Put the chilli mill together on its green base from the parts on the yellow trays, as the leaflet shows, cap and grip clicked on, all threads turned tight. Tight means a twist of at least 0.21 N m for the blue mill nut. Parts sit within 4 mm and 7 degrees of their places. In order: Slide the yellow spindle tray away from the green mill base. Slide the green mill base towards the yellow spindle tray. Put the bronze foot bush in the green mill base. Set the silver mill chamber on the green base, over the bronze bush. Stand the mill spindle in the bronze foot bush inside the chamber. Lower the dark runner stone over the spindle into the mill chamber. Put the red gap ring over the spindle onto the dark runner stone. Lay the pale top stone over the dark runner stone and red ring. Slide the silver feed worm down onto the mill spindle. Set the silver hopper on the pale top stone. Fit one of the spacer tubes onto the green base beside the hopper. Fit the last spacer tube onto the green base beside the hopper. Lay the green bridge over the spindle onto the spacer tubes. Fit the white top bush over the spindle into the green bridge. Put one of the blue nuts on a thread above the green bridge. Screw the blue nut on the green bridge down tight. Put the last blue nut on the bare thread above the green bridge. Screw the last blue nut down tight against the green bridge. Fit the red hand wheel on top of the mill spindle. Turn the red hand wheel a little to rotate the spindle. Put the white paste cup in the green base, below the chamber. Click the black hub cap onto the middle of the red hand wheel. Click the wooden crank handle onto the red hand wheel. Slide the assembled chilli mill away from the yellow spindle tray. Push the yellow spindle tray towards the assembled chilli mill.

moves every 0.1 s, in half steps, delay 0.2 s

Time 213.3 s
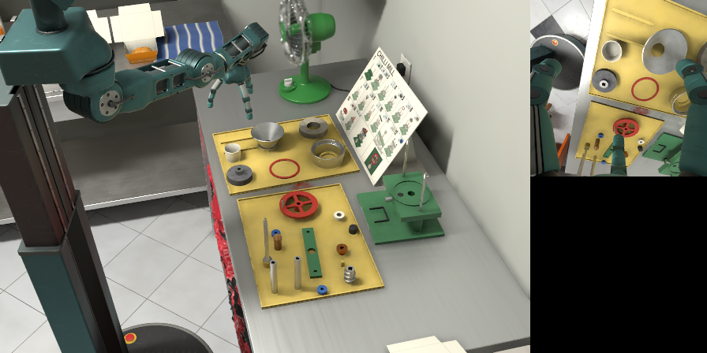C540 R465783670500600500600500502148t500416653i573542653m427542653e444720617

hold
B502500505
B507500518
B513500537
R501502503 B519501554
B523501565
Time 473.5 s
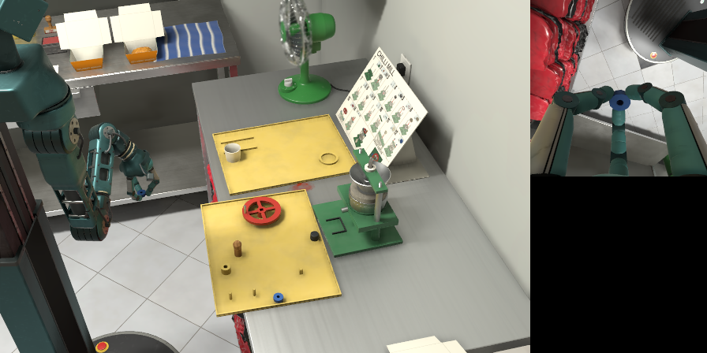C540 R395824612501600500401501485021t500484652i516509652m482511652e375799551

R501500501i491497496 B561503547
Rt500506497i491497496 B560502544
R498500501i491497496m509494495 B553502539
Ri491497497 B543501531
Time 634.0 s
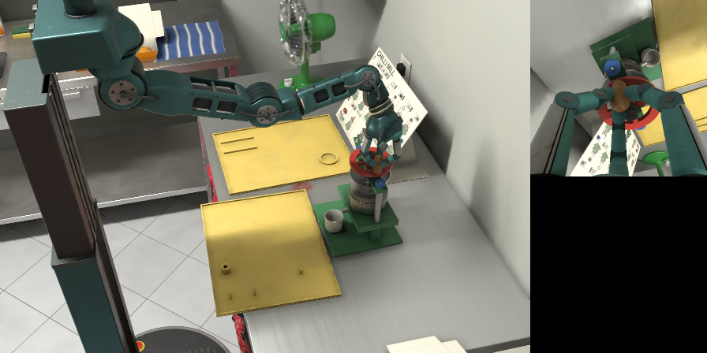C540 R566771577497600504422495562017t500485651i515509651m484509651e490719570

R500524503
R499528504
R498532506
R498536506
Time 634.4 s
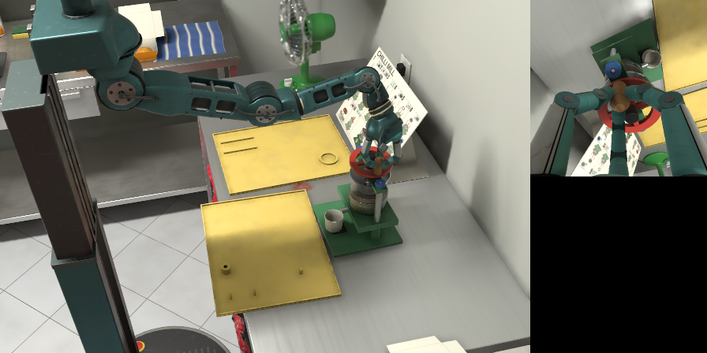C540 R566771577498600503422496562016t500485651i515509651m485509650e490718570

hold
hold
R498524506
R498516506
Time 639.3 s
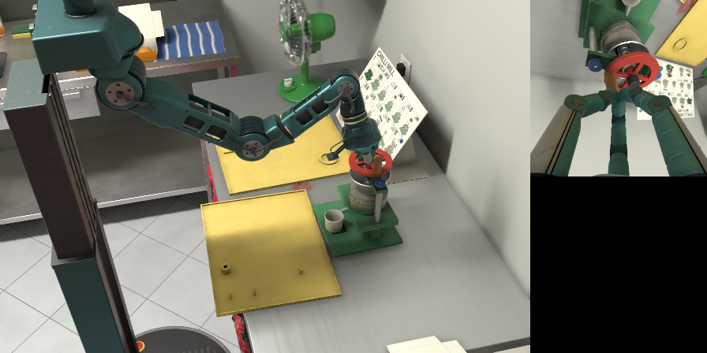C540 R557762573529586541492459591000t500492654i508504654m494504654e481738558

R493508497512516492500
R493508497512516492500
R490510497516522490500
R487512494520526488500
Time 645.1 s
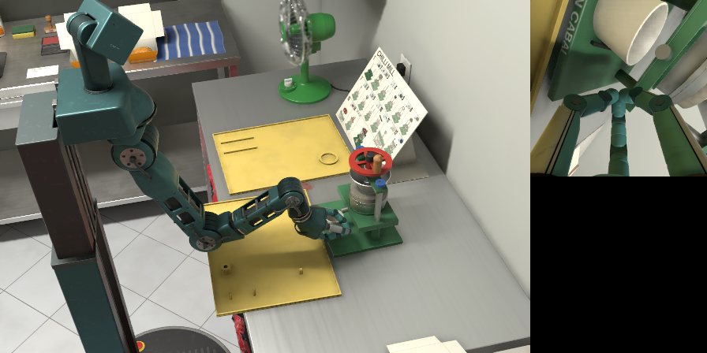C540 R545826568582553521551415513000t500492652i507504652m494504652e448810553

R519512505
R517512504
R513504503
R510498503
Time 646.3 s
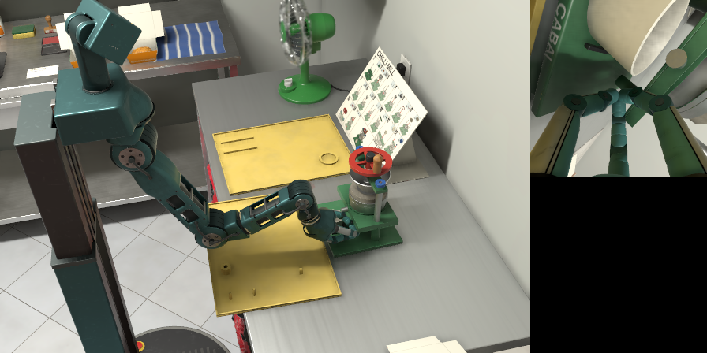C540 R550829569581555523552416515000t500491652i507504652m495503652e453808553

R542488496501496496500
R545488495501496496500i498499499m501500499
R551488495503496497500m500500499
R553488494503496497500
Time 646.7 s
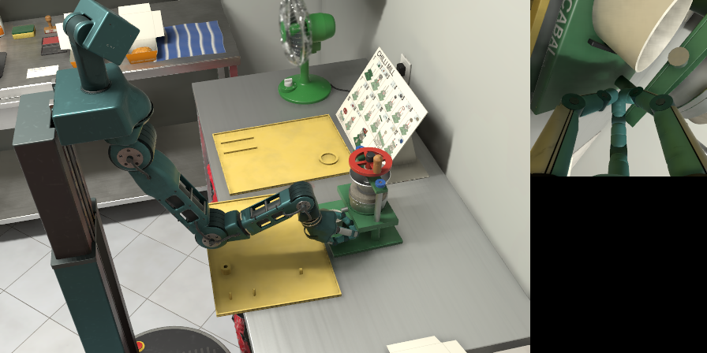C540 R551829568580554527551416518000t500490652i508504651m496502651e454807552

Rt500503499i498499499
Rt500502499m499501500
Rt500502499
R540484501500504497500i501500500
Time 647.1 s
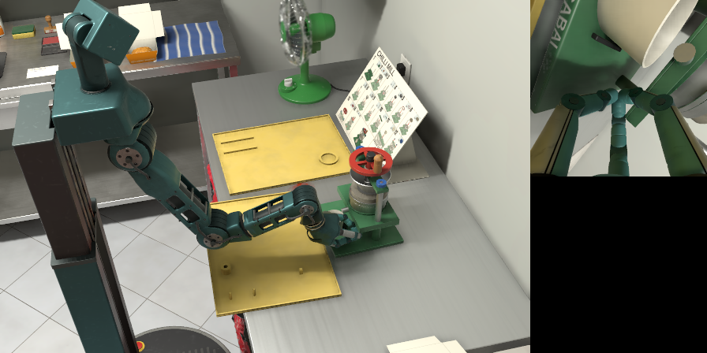C540 R552830567578554530551416519000t500491652i506504650m494504651e455807551

Rm501500499
R543484501
R546482504
R550478505t500503499
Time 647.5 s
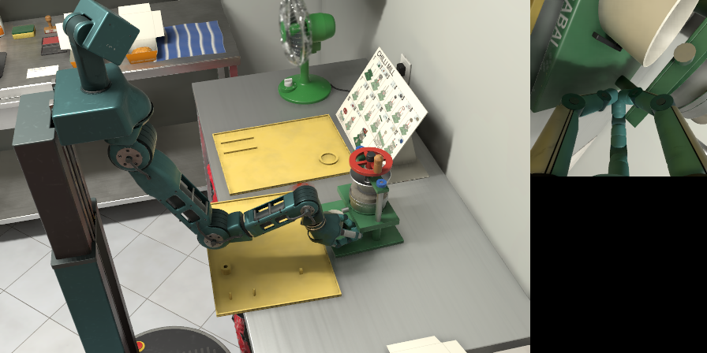C540 R552830567578554531551416520000t500491651i506504650m494504651e455806551

R555476506
R558474508501504496500
R559474507501502496500i502501501
R560474505501500496500
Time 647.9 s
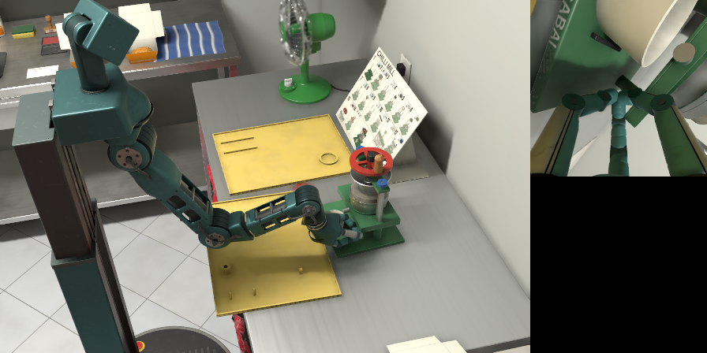C540 R554830567578555531551416520000t500491652i505503649m493504652e457805551

R560474505499498494500
R560474505499498494500t500502499
R559474507501498496500
R560474505502498494500
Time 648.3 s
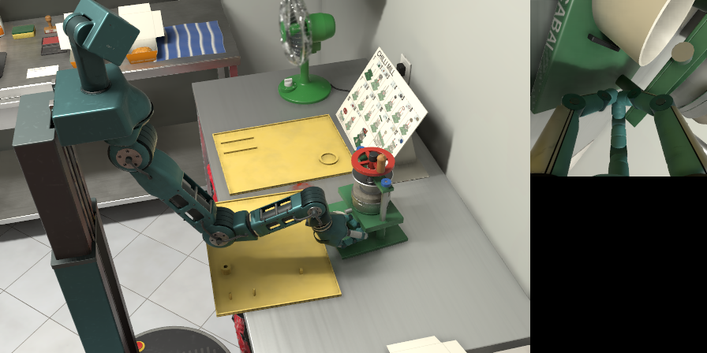C540 R557830567576555534550417522000t500491652i505503649m492504652e460803550

R560474505501498493500
R557474505499498494500
R557474505501498496500
R559476507501498496500
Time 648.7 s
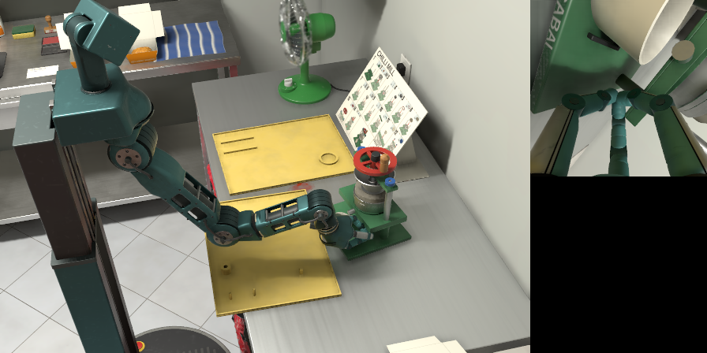C540 R560830566574555539549416525000t500490652i504502648m492505652e464801549

R559476507501498496500t500502499
R559476507501498496500
R559476507501498496500
R559476509501498496500i505503503
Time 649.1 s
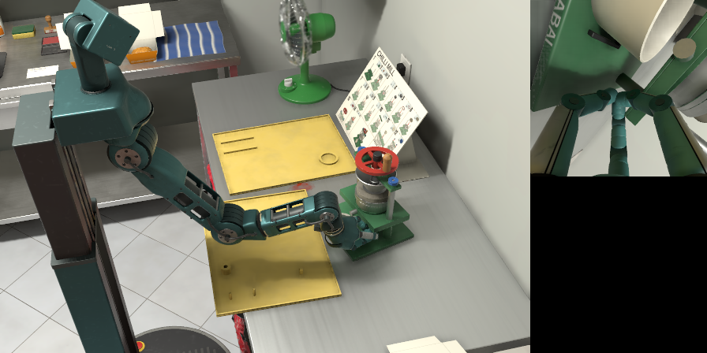C540 R563829566572555543548416528000t500490652i503501647m491505652e467798548

R554476510
hold
Rt500502498
hold
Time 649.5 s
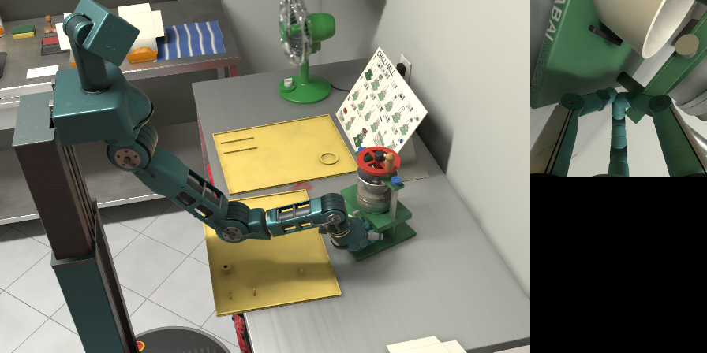C540 R565829565570555546546416530000t500489652i502501647m491505652e470796547

hold
hold
hold
hold
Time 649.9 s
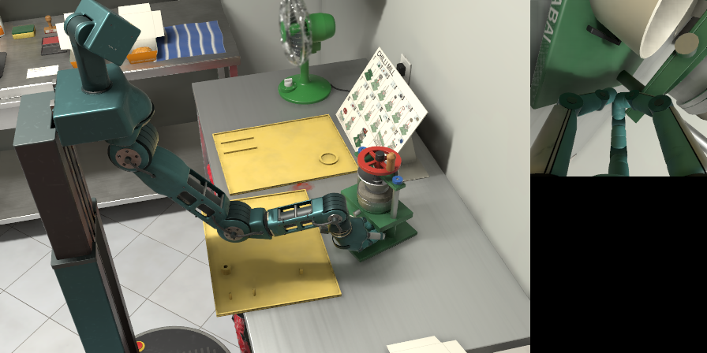C540 R566829565570555545546416529000t500489651i502501647m490506653e470796548

hold
hold
hold
hold
hold
Rt500502499
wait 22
Rt500502499
Ri507504503
hold
hold
Ri507504504
hold
hold
hold
hold
hold
hold
hold
hold
hold
hold
hold
hold
hold
hold
hold
hold
Ri506504504
Rm505497498
hold
hold
hold
hold
Rm505497497
hold
hold
hold
Rt500503499
hold
hold
hold
hold
hold
hold
hold
hold
hold
hold
hold
Rm506497497
hold
R540478511
R547478512501502496500
R553478514
R557478515501500496500
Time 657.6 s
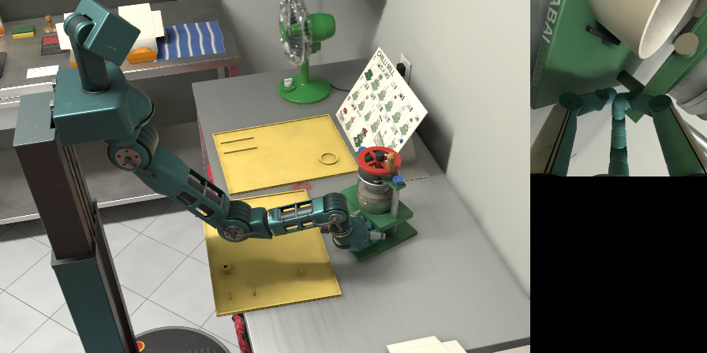C540 R567829565570555546546416530000t500488652i501501646m490506653e471795547

R560478515
R561480516503502497500
R560480521503502497500
R562480522501500496500
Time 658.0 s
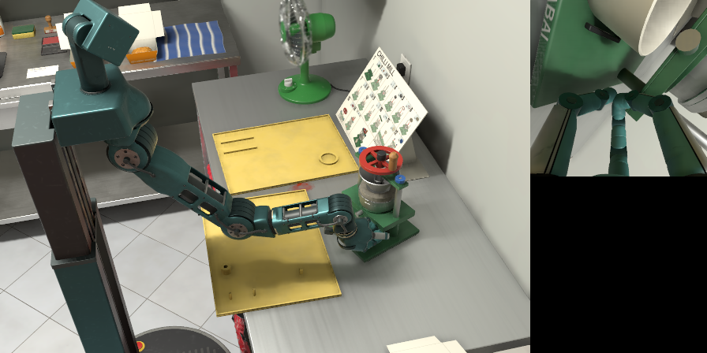C540 R570829565569555547546416531000t500488652i501500645m490506653e474792547

R561480526501500496500
R561480526
R560482528501502496500m507496497
R559484529500500497500
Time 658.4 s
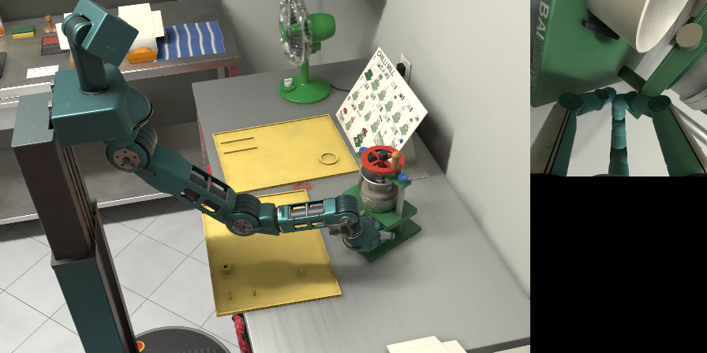C540 R573828565568554550544416531002t500487652i498499643m489506653e478788547

R559490529
R559492529498500499500i517510513
R560492531t500509496i512507511m511493493
R559494532501500498500t500519489i502501504m522487482
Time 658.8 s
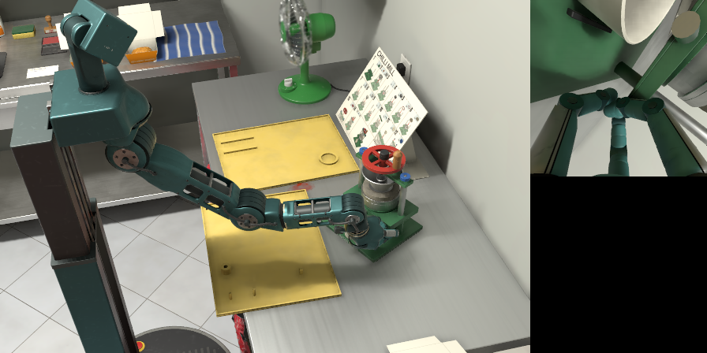C540 R577827566567554551543416532004t500490651i488493635m494503651e482783547

R550498527501500498500
R535502518t500510494i513508515m513492490
R512510510t500503498i524514525m504497497
R501512506t500499500i527515525m499501500
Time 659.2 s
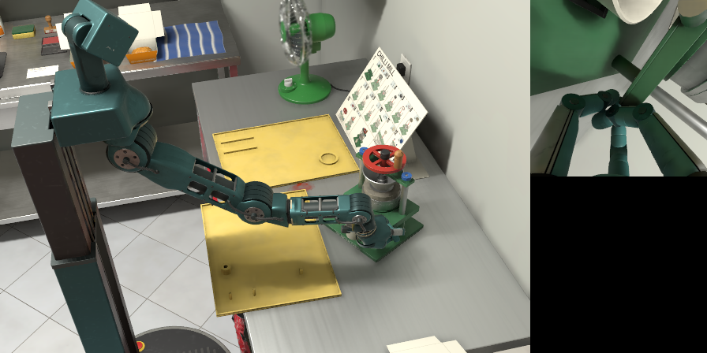C540 R581827566568552552542415532009t500492651i478487626m496502650e485778546

R493510502
R482502501497500503500t500500499i519511514
R474490497
R470482489
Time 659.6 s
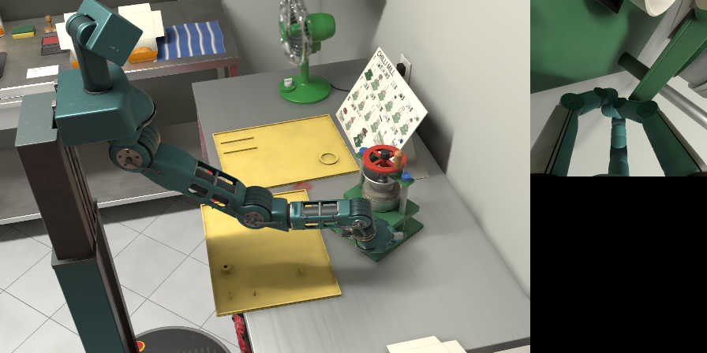C540 R580828564567553552542415532004t500490651i488493639m494504651e482782545

R479484485
R490492487t500502499i514508511
Rt500496501i516509513m496503501
Rt500497501m497502501
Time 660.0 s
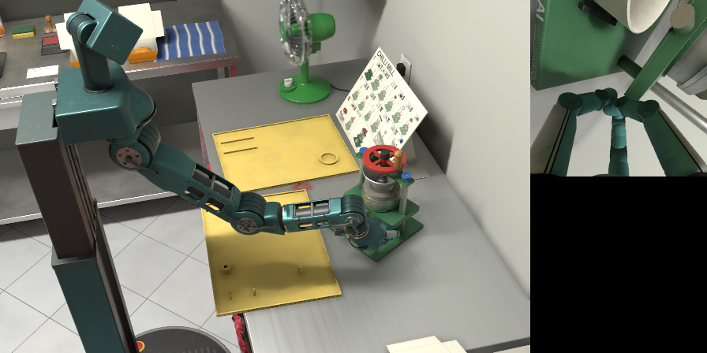C540 R575825562567553551542415532005t500489651i489493640m493504651e479786544

hold
Rt500500499m501499499
R500498503
R502498501m501499499
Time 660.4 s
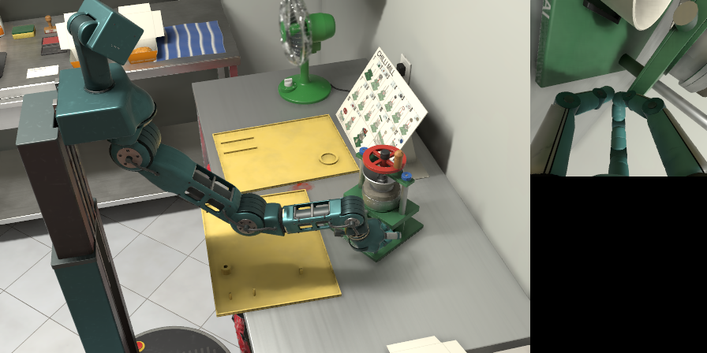C540 R576825562567553551542415532005t500485652i503502652m488507653e479787544

Rt500502498i492495495m505497495
Rt500513492i479488484m518489486
Rt500522486i470483472m528484476
Rt500521486i471483471m527484476
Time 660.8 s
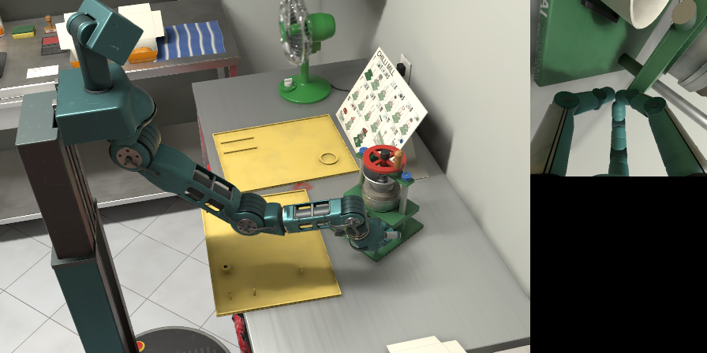C540 R576825562567553551542415532000t500488649i501501651m491505650e479786544

Rt500513492i478487480m520489484
Rt500505497i485491488m512493492
Rt500499500i493496495m504498497
Rt500493502i500500499m496502501
Ri501500500
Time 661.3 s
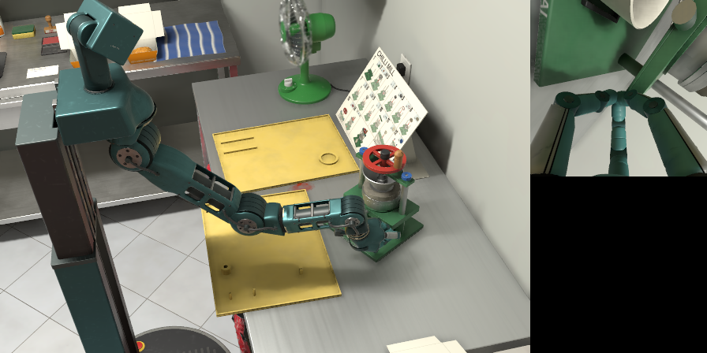C540 R576825562567553551542415532000t500489648i501501651m491505649e479786544

hold
Rt500508496i490494492m510494493
Rt500519490i478487480m522487483
Rt500524486i473484473m527484476
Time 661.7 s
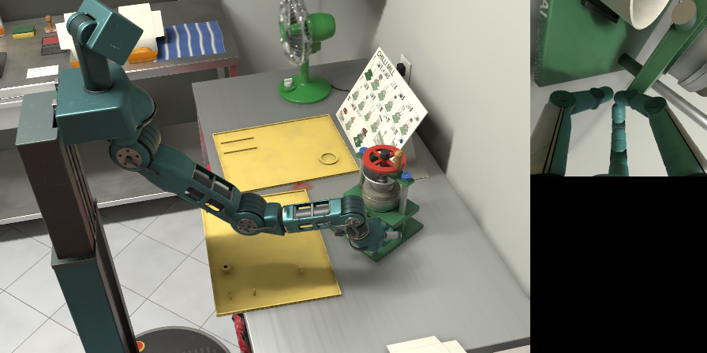C540 R576825562567553551542415532003t500485649i501501650m489506649e479786544

Rt500516491i479488480m521488483
Rt500508495i485492488m513492491
Rt500502499i493496495m505497497
Rt500495501i501501500m497502501
Rt500494502i504502502m495503503
hold
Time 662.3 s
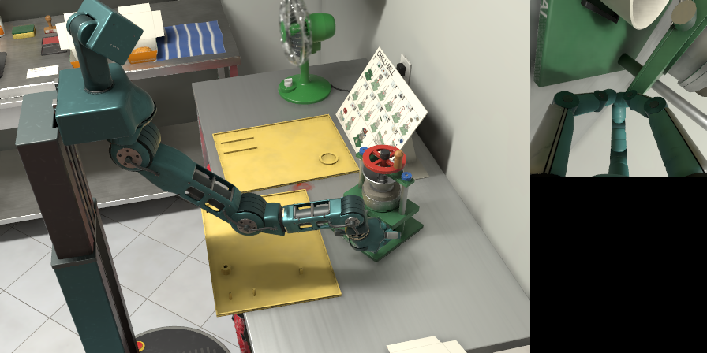C540 R576825562567553551542415532000t500488648i500500649m490506648e479786544

Rt500501500i498499499m502499499
Rt500514494i484491488m517490489
Rt500524487i473484475m529483478
Rt500520488i476486477m525485480
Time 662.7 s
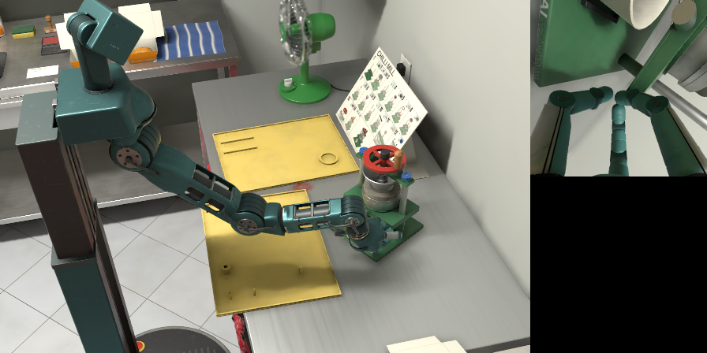C540 R576825562567553551542415532005t500485649i502501649m488507649e479786544

Rt500512493i483490485m517490488
Rt500505497i490494493m509495495
Rt500498500i498499498m501499500
Rt500494502i504502502m495503503
hold
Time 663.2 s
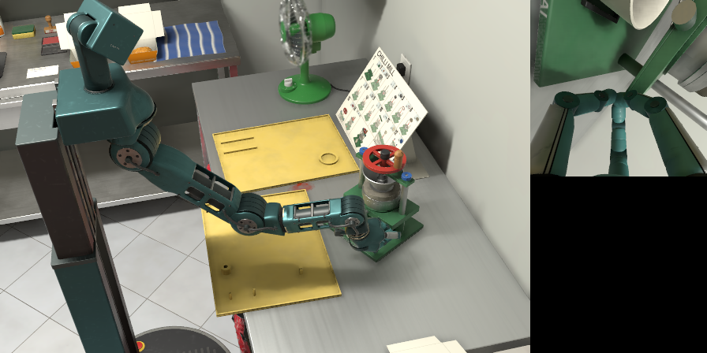C540 R576825562567553551542415532000t500488649i500500649m490506648e479786544

hold
Rt500508496i490494493m511494493
Rt500519490i478487482m524486483
Rt500524486i473484474m529483476
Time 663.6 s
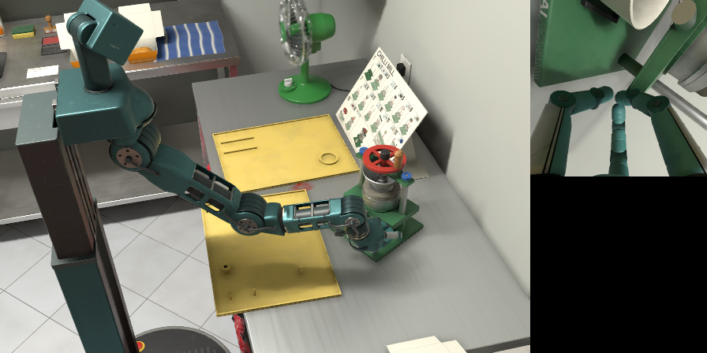C540 R576825562567553551542415532004t500485649i502501649m488507649e479786544

Rt500515491i480488482m521488484
Rt500508495i487492489m513492491
Rt500501499i494497496m505497497
Rt500495502i502501502m497502502
Rt500494502i504502502m496502502
Rm497502502
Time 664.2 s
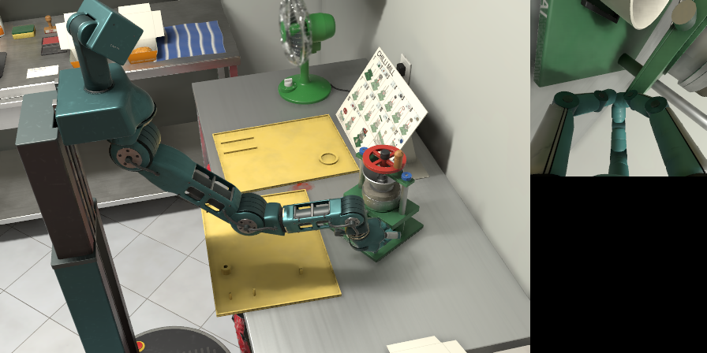C540 R576825562567553551542415532000t500488648i501500648m490506648e479786544

Rt500507497i492495494m509495495
Rt500519490i479488482m522487484
Rt500524486i473485474m528484476
Rt500518489i477487478m523487480
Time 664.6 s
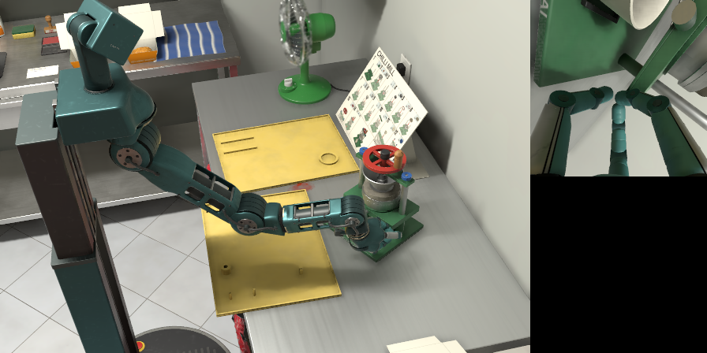C540 R576825562567553551542415532001t500487649i501501648m490506649e479786544

Rt500511493i484491486m516491488
R491492492t500504497i491495493m508495495
R477480484t500498500i499499499m501500500
R462464490500498500500t500493503i504503503m495503503
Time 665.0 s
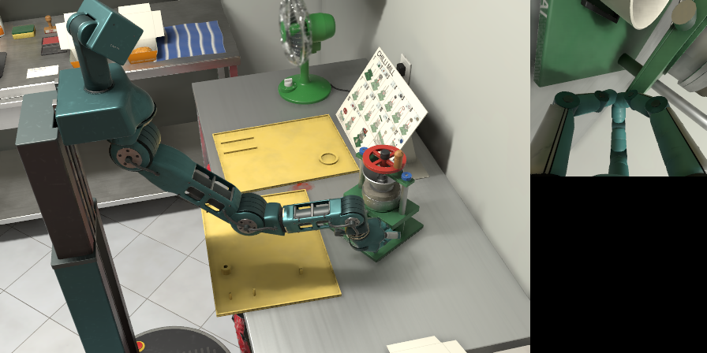C540 R575824561567553551542415532000t500489648i501500647m491505647e478787544

R452450512500496500500
R441450537500494500500t500497501i502501501m499501501
R433460557500494500500t500511494i487492490m514492491
R428478570500494500500t500522488i475485478m527485480
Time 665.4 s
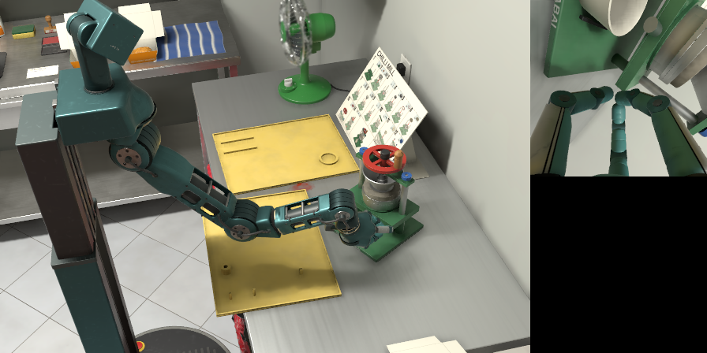C540 R566816563567553552542415533008t500483651i504502650m487508650e473793545

R428492576503494500500t500523486i474485475m527484477
R431506575503494497500t500516491i479488481m522488483
R436514572502494494500t500509495i486492489m514492490
R448530564t500502498i493496495m506496496
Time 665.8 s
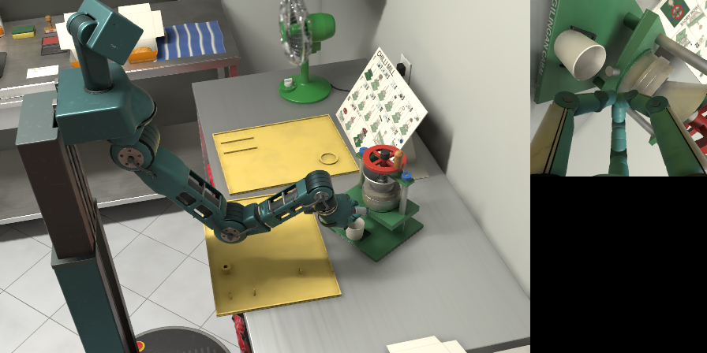C540 R551813577565552555540415534000t500490648i500500647m491505647e464801551

R466542552500498503500t500496502i501501501m498501501
R481548539499498507500t500493503i504502503m495503503
R488548531t500495502
R494534521t500504498i495497497m506497497
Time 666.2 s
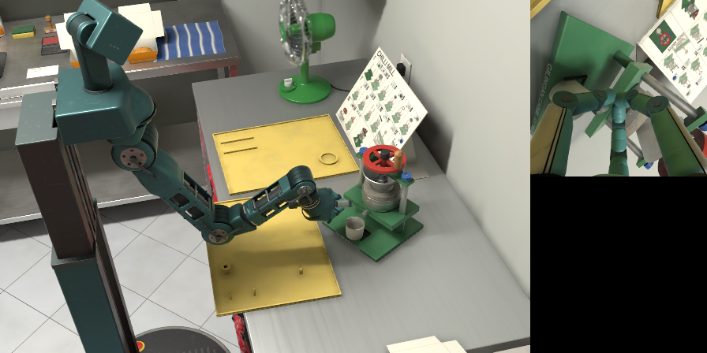C540 R543821589564553556540415535004t500485650i502501649m488507649e455806555

R497516507t500517491i481489484m520488486
Rt500525485i472484473m530483475
Rt500519488i476486476m525485479
Rt500512493i482490485m518490487
